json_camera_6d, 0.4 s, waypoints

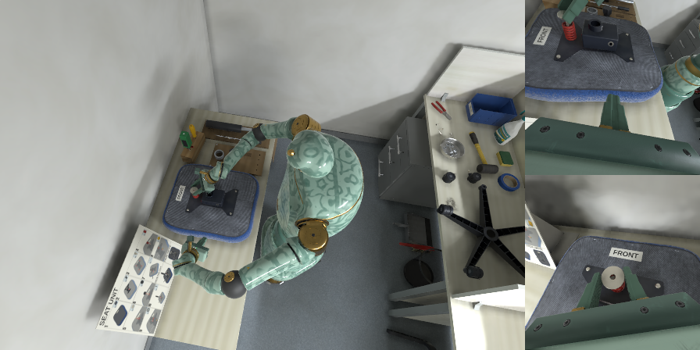R -351 76 1496, -73 47 49, -27 -86 43, 39. L -277 308 1371, 23 -30 93, 94 32 -13, 0. Base. Camera 1517, 4 -47 -88
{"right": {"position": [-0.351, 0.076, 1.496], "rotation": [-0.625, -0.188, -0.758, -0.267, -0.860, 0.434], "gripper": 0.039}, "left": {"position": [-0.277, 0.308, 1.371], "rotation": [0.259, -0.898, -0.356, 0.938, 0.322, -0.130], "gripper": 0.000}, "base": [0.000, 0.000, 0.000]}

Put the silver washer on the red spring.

{"right": {"position": [-0.351, 0.079, 1.501], "rotation": [-0.625, -0.189, -0.758, -0.267, -0.860, 0.435], "gripper": 0.029}, "left": {"position": [-0.276, 0.308, 1.370], "rotation": [0.258, -0.900, -0.353, 0.941, 0.317, -0.120], "gripper": 0.000}, "base": [0.000, 0.000, 0.000]}
